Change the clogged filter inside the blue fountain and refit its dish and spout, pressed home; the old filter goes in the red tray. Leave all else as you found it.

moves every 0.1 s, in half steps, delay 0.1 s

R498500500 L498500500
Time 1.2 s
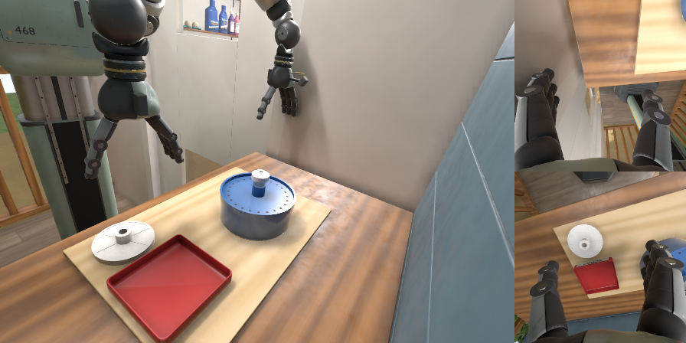C528 R451553349499600500571500571126t500425645i523574647m500574647r477574647e380458336 L523548452500600501429500430126t500576645i523426647m500426647r477426647e459435433

R500500502500496500500t500503500i500496500m500496500r500496500 L501502492t500496500i500504500m500504500r500504500
R501502504500492500500t500507500i500493500m500493500r500493500 L509506481498502498500t500492500i500508500m500508500r500508500
R507502505500482498500t500510500i500491500m500491500r500491500 L523512462497506495500t500490500i500510500m500510500r500510500
R513500508500472498500t500510500i500490500m500490500r500490500 L538520438495508493500t500490500i500510500m500510500r500510500
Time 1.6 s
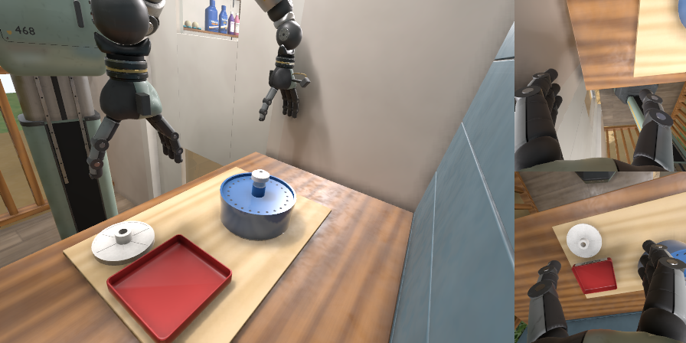C528 R452553350500600501566500575117t500431646i523566647m500566647r477566647e381458337 L526550448501600499427501431116t500568645i523434647m500434647r477434647e460437432

R518500511502468500500t500509499i500490499m500490499r500490499 L544524423493508493500t500491500i500510500m500510500r500510500e518540479
R520500512502466500500t500507499i500489499m500489499r500489499 L549524419493510493500t500492500i500510500m500510500r500510500e518552469
R520500512500464498500t500506500i500490500m500490500r500490500 L549524417494510491500t500494500i500511500m500511500r500511500e519564465
R520500512500464498500t500506500i500490500m500490500r500490500 L549524417492510490500t500494500i500511500m500511500r500511500e519564471
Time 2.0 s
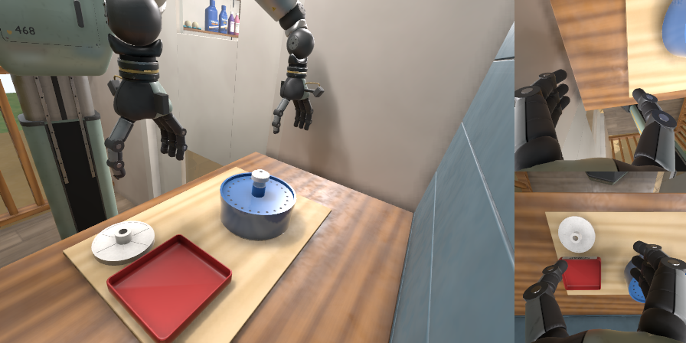C528 R456553353500600502544499590095t500441645i523553646m500553646r477553646e385457342 L537555430506600495423502436094t500559646i523447647m500447647r477447647e464448426

R518500511502464498500t500507500i500489500m500489500r500489500 L549524417492510490500t500493500i500511500m500511500r500511500e522564480
R518500513502464498500t500509500i500495500m500495500r500495500 L549524417494510491500t500492499i500511500m500511500r500511500e524564488
R518500513502464498500t500510500i500495500m500495500r500495500 L547526419493510493500t500491499i500510500m500510500r500510500e525566496
R518500511500466498500t500510500 L546522423491508492500t500491500i500505500m500505500r500505500e528564505
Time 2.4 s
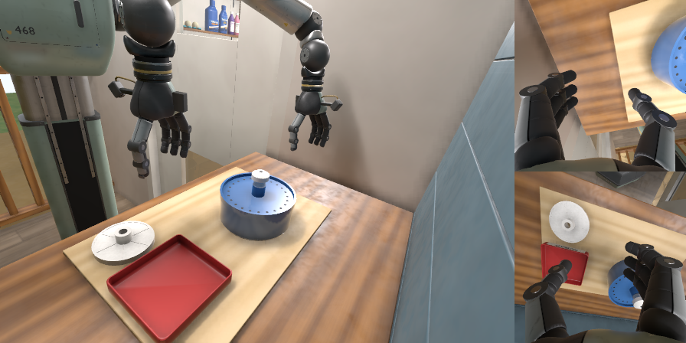C528 R461553355500600503518497598078t500449645i523544647m500544647r477544647e388457347 L549560412511599489418503442073t500551645i523460647m500460647r477460647e469462423

R515500509500472498500t500502500i500496500m500496500r500496500 L538518438493506493500t500490500i500503500m500503500r500503500e526554511
R509500506500482500500t500516498i500489499m500489499r500489499 L526512458495506495500t500490500e517542509
R501500504500490500500t500500499i500499500m500499500r500499500 L512506478t500492499i500507499m500507499r500507499
R498500502t500502499i500503500m500503500r500503500 L502500490t500500499i500501500m500501500r500501500
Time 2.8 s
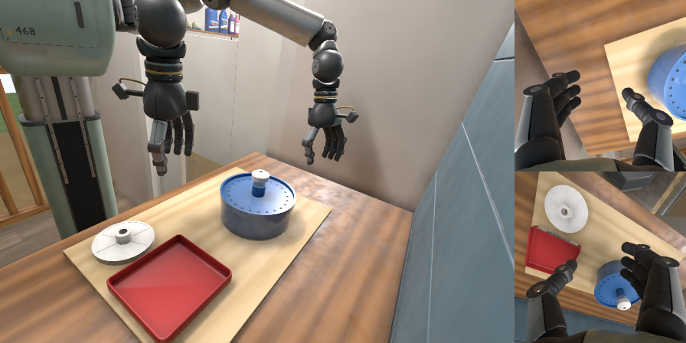C528 R464553357500600504503496600060t500459645i523537646m500537646r477537646e390457351 L555563402514598486416504446059t500541645i523464647m500464647r477464647e473471425

Rt500499500i500504500m500504500r500504500 Lt500499500
Rt500499500i500503500m500503500r500503500 Lt500499500
L498500502500500498500
hold
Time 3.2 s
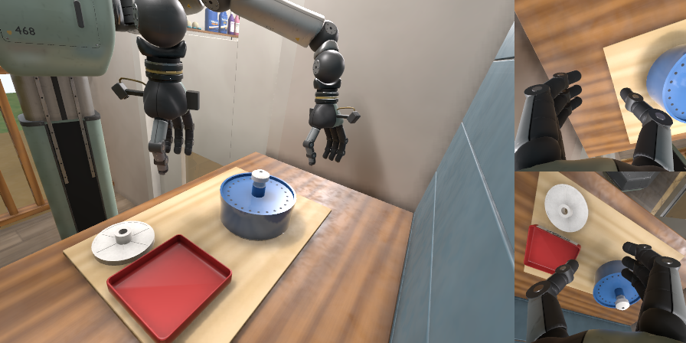C528 R464553357500600504502496600067t500457645i523542646m500542646r477542646e390457351 L556563402514598485416504446059t500540645i523464647m500464647r477464647e473471425

Lt500499500
R494502501
hold
hold
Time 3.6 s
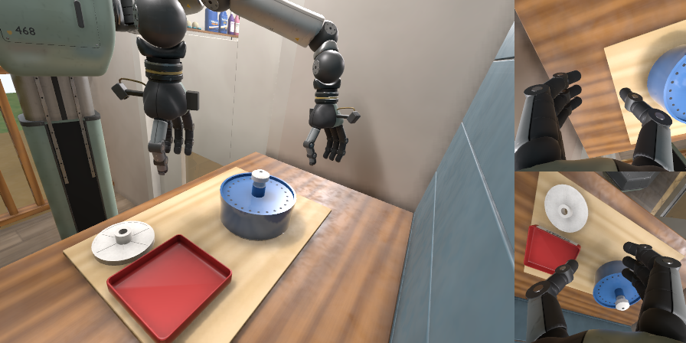C528 R464553357500600503502497600068t500456645i523542646m500542646r477542646e390457351 L556563402515598485416505446058t500539645i523463647m500463647r477463647e473471425

hold
R496502499 L496502499
Re502498500 Le504500503
Re504494501 Le504496503
Re506492499 Le506494503
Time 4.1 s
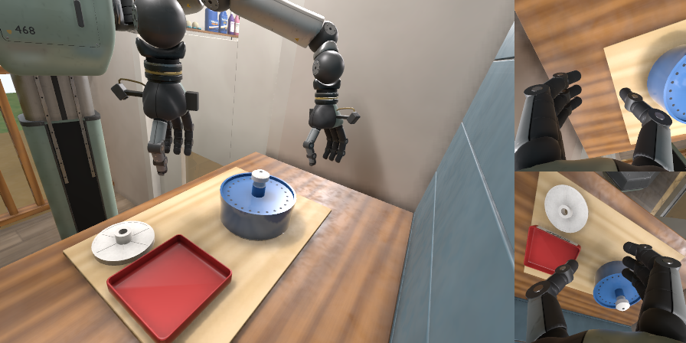C528 R464553357500600503503497600068t500456645i523542646m500542646r477542646e390456351 L556563401515598486416504446058t500539645i523463647m500463647r477463647e473471425

Re507492497 L496502501e506494501
Re507490497 Le506492503
R498504500e508488499 Le506492503
Re508486499 Le508490503
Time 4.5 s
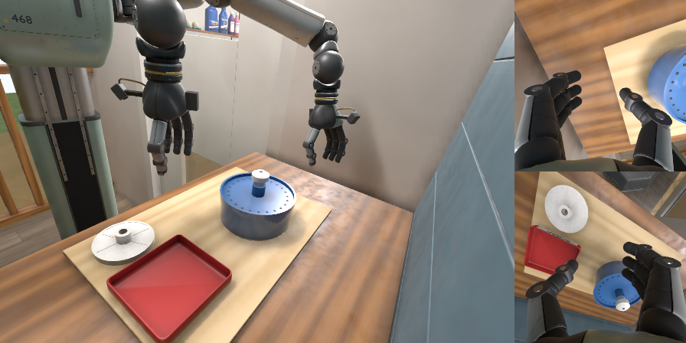C528 R464553357500600504503496600068t500456645i523542646m500542646r477542646e391454350 L556564402515598486416504446058t500539645i523463647m500463647r477463647e474468425

Re509486497 Le507488505
Re509486497 Le507488507
Re508486499 Le507490507
Re508486501 Le507490507
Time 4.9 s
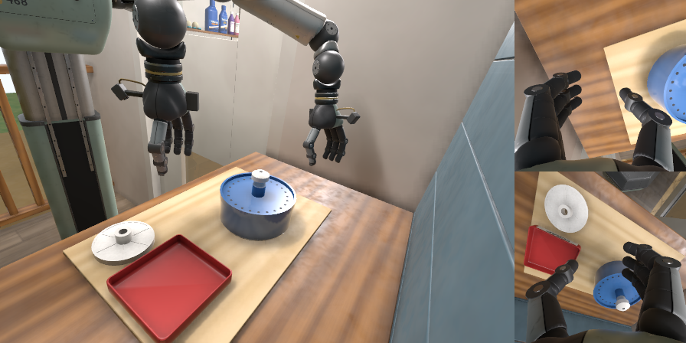C528 R464553357500600504503496600068t500456645i523542646m500542646r477542646e393450349 L556564402515598486416504446058t500539645i523463647m500463647r477463647e476465426

Re508488501 Le506492509
Re506488501 L498498500e506492509
R496500499e506490501 Le506492509
Re506492501 Le506494509
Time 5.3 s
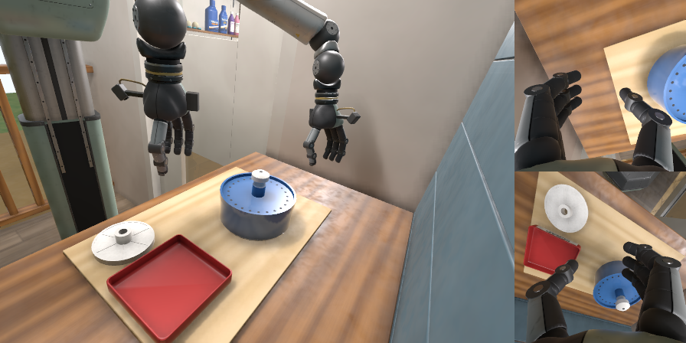C528 R464554357500600503503497600068t500456645i523542646m500542646r477542646e394447349 L556564402515598486416504446058t500539645i523463647m500463647r477463647e477463427

hold
Re504494503 Le505498507
hold
R498496500
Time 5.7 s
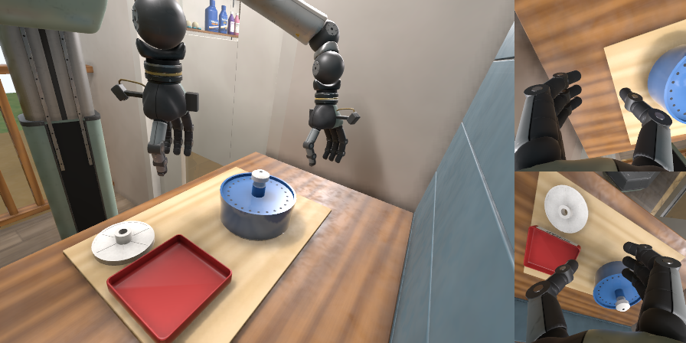C528 R464553357500600504503496600068t500456645i523542646m500542646r477542646e395446350 L556564401515598486416504446058t500539645i523463647m500463647r477463647e477462428

hold
R498498500
hold
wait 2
Le504514503
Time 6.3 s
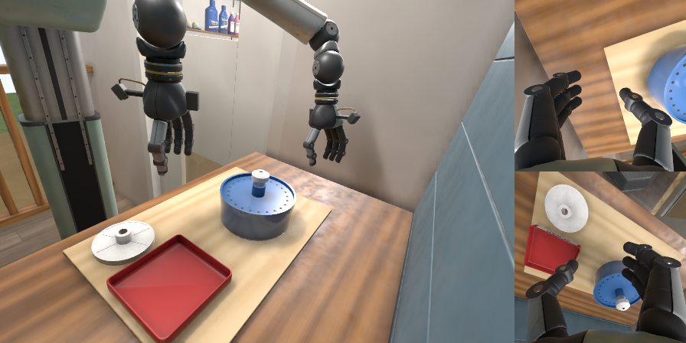C528 R464553357500600503503497600068t500456645i523542646m500542646r477542646e395446350 L556564402515598485416505446058t500539645i523463647m500463647r477463647e477462428

Le502526502
L496500501e499530504
Le501530506
Le501528508
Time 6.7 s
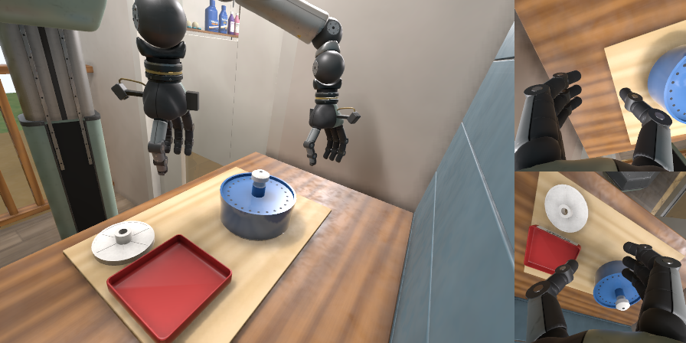C528 R464553357500600504503497600068t500456645i523542646m500542646r477542646e395446350 L556563402515598486416505446058t500539645i523463647m500463647r477463647e477468428

Le502528511
Le502524511
Le504520511
hold
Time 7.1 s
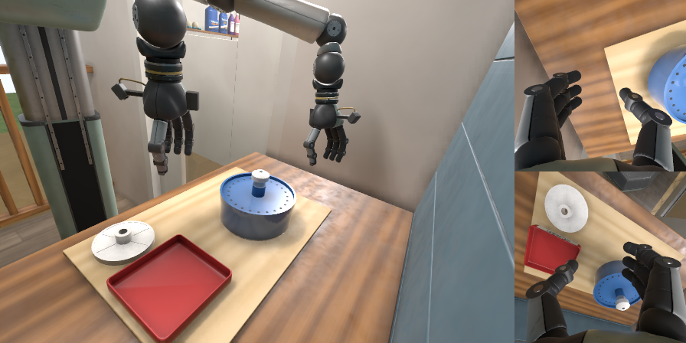C528 R464553357500600503503497600068t500456645i523542646m500542646r477542646e395446350 L556564401515598486416505446058t500539645i523463647m500463647r477463647e477473429

Le499516506
hold
Le496518501
Le494520499
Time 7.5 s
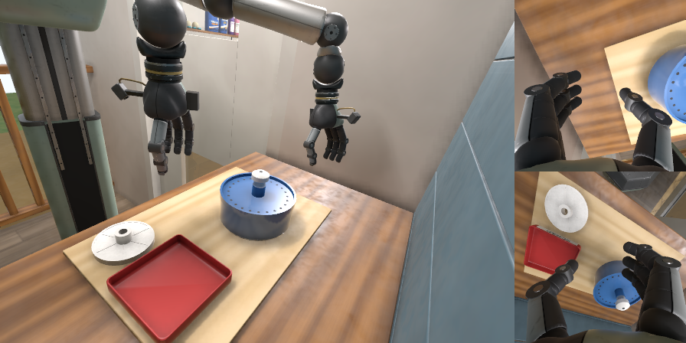C528 R464553357500600503503497600068t500456645i523542646m500542646r477542646e395446350 L556563401515598485416504446058t500539645i523463647m500463647r477463647e476476429

Le492520497
Le492518497
L498498502e491520494
Le491522496
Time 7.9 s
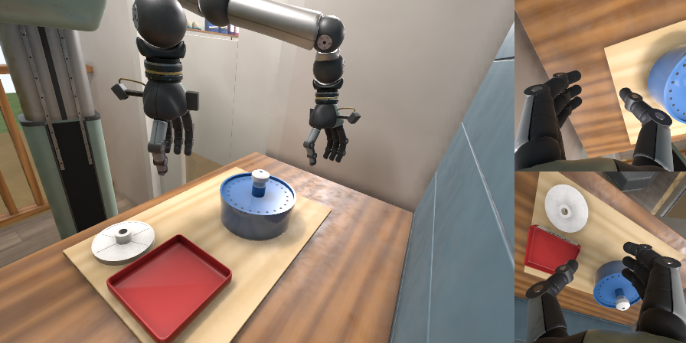C528 R464553357500600503503497600068t500456645i523542646m500542646r477542646e395446350 L556564401514598486416504446058t500539645i523463647m500463647r477463647e474481428

L496500501e487530496
Le486530498
Le487532502
Le489534506
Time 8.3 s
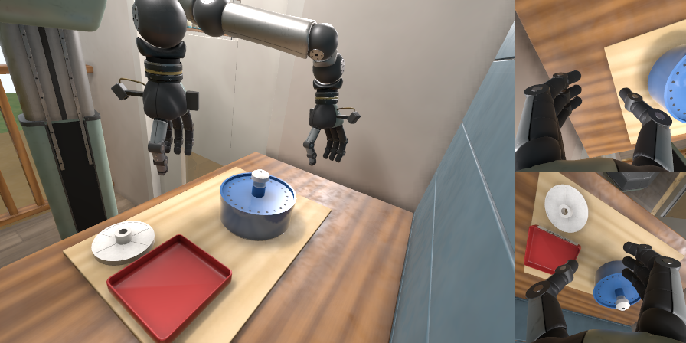C528 R464553357500600504503497600068t500456645i523542646m500542646r477542646e395446350 L556563401515598486416504446058t500539645i523463647m500463647r477463647e471488427

L498500502e488538508
Le488540512
Le487542516
hold
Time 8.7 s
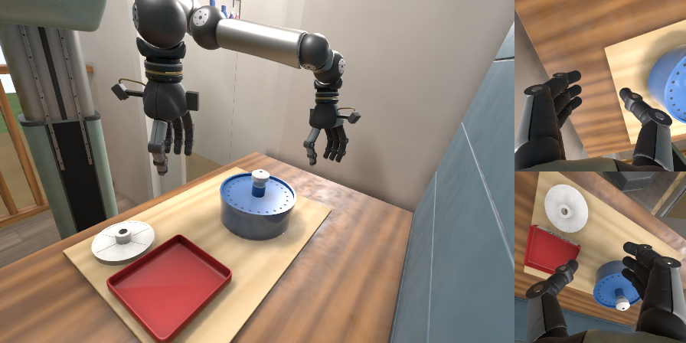C528 R464553357500600503503497600068t500456645i523542646m500542646r477542646e395446350 L556563402514598486416504446058t500539645i523463647m500463647r477463647e468497430

Le497514508
hold
hold
hold
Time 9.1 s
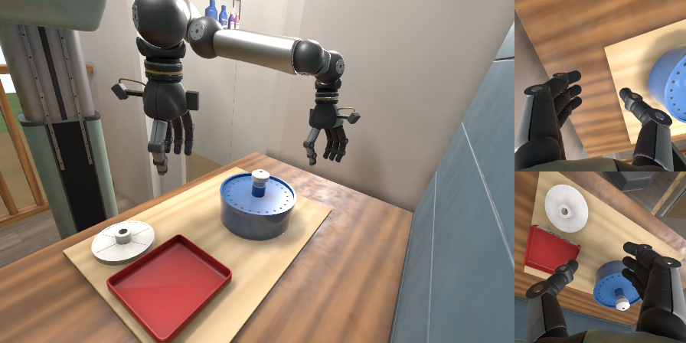C528 R464553357500600503503497600068t500456645i523542646m500542646r477542646e395446350 L556564402514598486416504446058t500539645i523463647m500463647r477463647e467499431

hold
Le497510506
Le493526515
Le490534521
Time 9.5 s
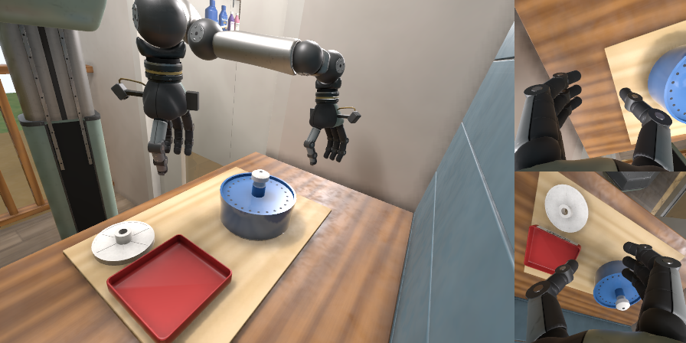C528 R464553357500600504503497600068t500456645i523542646m500542646r477542646e395446350 L556563401515598486416505446058t500539645i523463647m500463647r477463647e466502432

Le492532523
Le492528523
Le492524521
Le494522521
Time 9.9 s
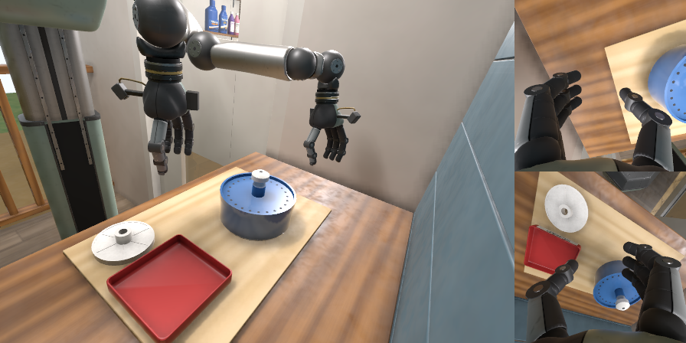C528 R464553357500600503503497600068t500456645i523542646m500542646r477542646e395446350 L556563401514598486416505446058t500539645i523463647m500463647r477463647e464509437

Le494518519
hold
hold
hold
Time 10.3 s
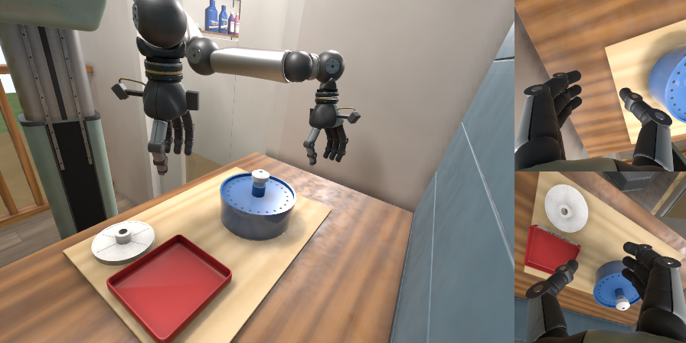C528 R464553357500600503503497600068t500456645i523542646m500542646r477542646e395446350 L556564402514598486416504446058t500539645i523463647m500463647r477463647e463511440

hold
L494498499 B501500501
L491498494 B503500503
L486500489500502500500 B505501505
L482502487 B506502507
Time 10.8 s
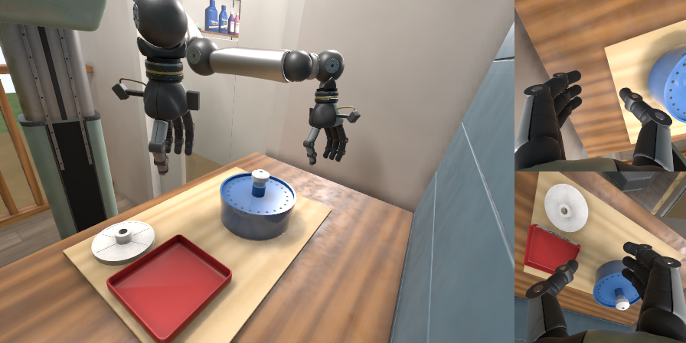C528 R465553357500600503502497600068t500456645i523542646m500542646r477542646e397446349 L555563401515598485416504446058t500539645i523463647m500463647r477463647e463512440

L478502486500504500500 B508502509
L477502484500504500500 B509502511
L471500479500504500500 B511502512
L468500476500506500500 B512502513
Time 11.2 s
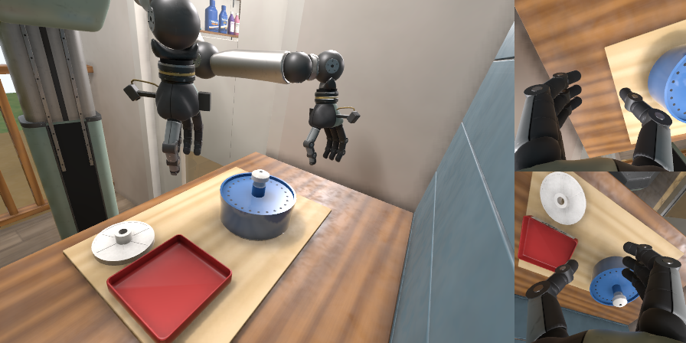C528 R470553359500600503499497600068t500456645i523542646m500542646r477542646e403446349 L555564402515598486416504445058t500539645i523463647m500463647r477463647e464515441

L464500473500506500500 B513502515
L465500471500506500500 B514502517
L463500471500508500500 B515503517
L461500471500508500500 B515503517
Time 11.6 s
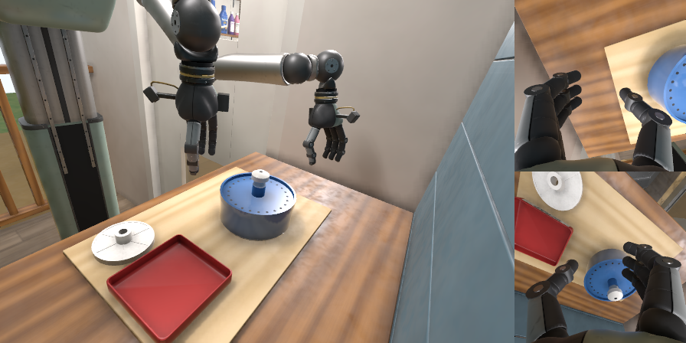C528 R479553361500600503494497600068t500456645i523542646m500542646r477542646e413446348 L555564402515598486416504445058t500539645i523463647m500463647r477463647e464519441

L459500468500506500500 B515503518
L459500468500506500500 B516503518
L459500468500508500500 B516503518
L459502468500508500500 B516503518
